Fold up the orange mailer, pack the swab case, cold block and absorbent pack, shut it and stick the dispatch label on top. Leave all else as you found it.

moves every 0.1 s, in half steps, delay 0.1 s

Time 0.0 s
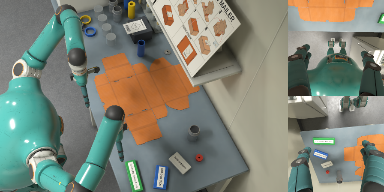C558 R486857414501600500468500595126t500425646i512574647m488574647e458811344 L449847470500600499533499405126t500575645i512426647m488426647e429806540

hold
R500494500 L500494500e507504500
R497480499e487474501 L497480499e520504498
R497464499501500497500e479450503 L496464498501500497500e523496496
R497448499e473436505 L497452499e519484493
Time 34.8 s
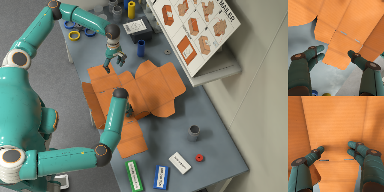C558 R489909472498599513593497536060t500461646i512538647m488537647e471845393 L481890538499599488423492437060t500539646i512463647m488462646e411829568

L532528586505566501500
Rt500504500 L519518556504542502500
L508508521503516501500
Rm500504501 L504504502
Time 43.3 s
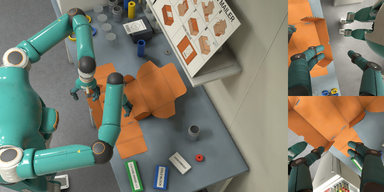C558 R486872456504600502587497451059t500461645i512538647m488538647e473822383 L447864469487599497402487486060t500539645i512462646m488462646e441816543

R474488427502572496500 L487490486
R475484429502572496500
R477488433502566496500
R485494455502542499500
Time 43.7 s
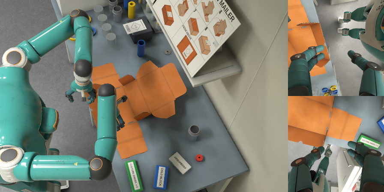C558 R481869441509600502552497415059t500461645i512538647m488538647e472818367 L445862467486599498402486487060t500539645i512462646m488462646e442814541

hold
hold
R501500502
hold
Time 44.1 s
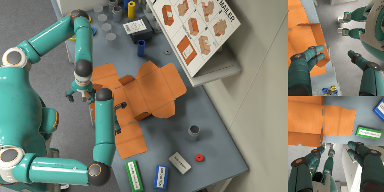C558 R480869439508600501546497411059t500461645i512538647m488538647e471818365 L445862467486599498402486487060t500539645i512462646m488462646e442814541

hold
L499500498
R499500498 L499500498
L499500498
hold
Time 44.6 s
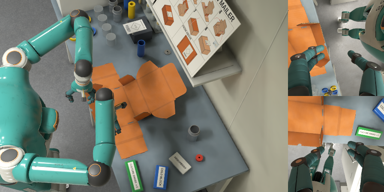C558 R480868439508600501546497411059t500461645i512538647m488538647e471818365 L445862467486599498402486487060t500539645i512462646m488462646e442814541

hold
B504502503
B514507513
B527513526
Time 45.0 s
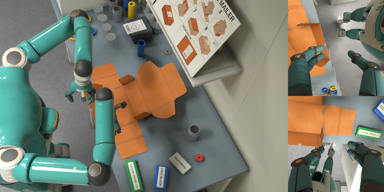C558 R481868440509600501547497412059t500461645i512538647m488538647e472818365 L445862468486599498402486486060t500539645i512462646m488462646e442814542

B540520538
B548525545
B550526547
B546524544
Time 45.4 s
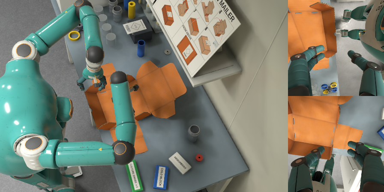C558 R498869468508600502558497419059t500461645i512538647m488538647e499818393 L460862491486599496405486473060t500539645i512462646m488462646e445814564

B537519537
B525513525
B511506511
hold
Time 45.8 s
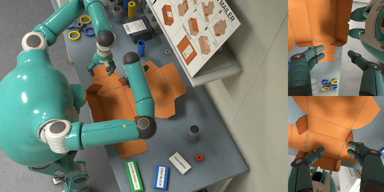C558 R507869486507600502564497423059t500461645i512538647m488538647e513818411 L466863506486599495407485466060t500539645i512462646m488462646e446814577

hold
hold
hold
hold
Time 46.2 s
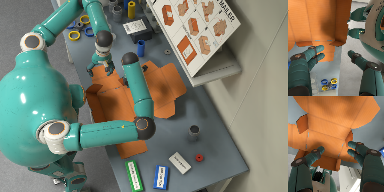C558 R505868484508600503564497423059t500461645i512538647m488538647e513818410 L465862504487599495407486466060t500539645i512462646m488462646e446814576

hold
hold
hold
hold
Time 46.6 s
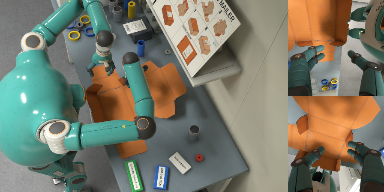C558 R505868484508600503564497423059t500461645i512538647m488538647e513818410 L465862504487599495407486466060t500539645i512462646m488462646e446814576

R520534511495506515500 Lt500497500i500503500m500503500
R538568522488514528500 Lt500490500i500510500m500510500
R545586525485516534500 Lt500493500i500505500m500505500
R545584525485516534500 Lt500498500
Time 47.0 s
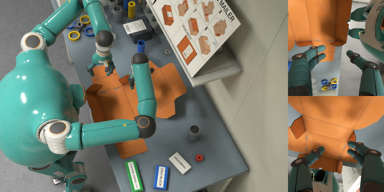C558 R512880488491599496558502419059t500461645i512538647m488538647e513826416 L465862505487599495407486466047t500533645i512468646m488468646e446814576

R545582525487516533500 Lt500499500i500501500m500501500
R540578521488514530500 Lt500488497i500510498m500510498
R527566514490508522500 Lt500497500i500503500m500503500
R516554507493504516500 L497504495500498500500t500494499i500505499m500505499
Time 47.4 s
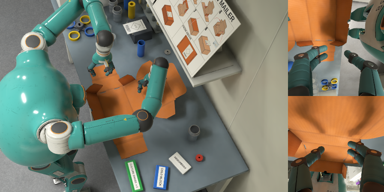C558 R519897492468594488549506413059t500461645i512538647m488538647e510838430 L465862505487599495407486466035t500526644i512474646m488474646e446814576

R509548504 L485530467500484500500t500503502i500499501m500499501
R508546502 L476558440500472500500t500502501m500499501
R505538501 L477572437501470497500
R503528501 L482572450501476497500
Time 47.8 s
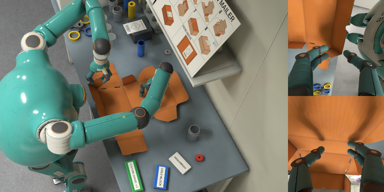C558 R520906492464593487548506413059t500461645i512538646m488538647e508844434 L462873495488599494414487452039t500528645i512473646m488472647e452818571

R501522502 L491570473
R501522502 L503562494497496499500
L527526507501498497500
L551486512505498493500e502480496
